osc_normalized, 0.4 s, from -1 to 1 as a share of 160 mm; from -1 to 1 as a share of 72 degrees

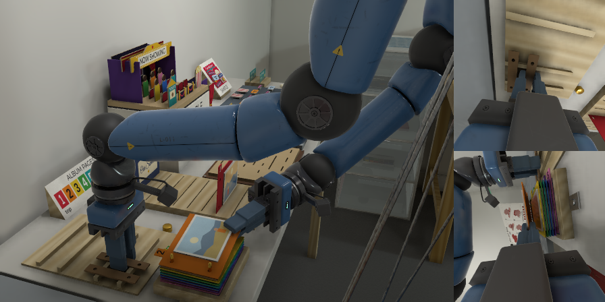R 307 198 73, 22 97 -13, 5 -15 -99, 4. L 453 320 24, 0 -1 -100, 26 -97 1, 18. Base. Camera -43 731 509, 51 -75 -42, -82 -57 0

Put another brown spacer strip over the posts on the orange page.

[-0.003, -0.017, 0.002, 0.000, 0.000, 0.000, 0.60, 0.001, 0.001, 0.022, 0.000, 0.000, 0.000, 1.00, 0.000, 0.000, 0.000]
